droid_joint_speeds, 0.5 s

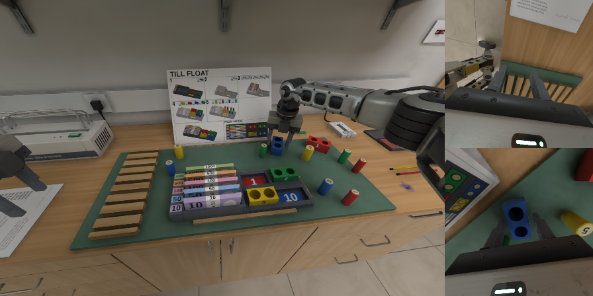R joints 88 35 -98 56 -86 81 -135, 579 -289 47, 0 0 -100, -40 -91 0, 57. L joints 128 79 -122 117 98 -92 -55, 358 360 146, 0 0 -100, 100 -1 0, 48. Torso joints 433. Base. Camera 124 -11 435, 76 -10 -65, -13 -99 0

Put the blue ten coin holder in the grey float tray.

[0.05, 0.04, 0.01, 0.09, 0.00, 0.04, 0.08, 0.74, 0.00, 0.00, 0.00, 0.00, 0.00, 0.00, 0.00, 0.56, 0.000, 0.000, 0.000, 0.000]
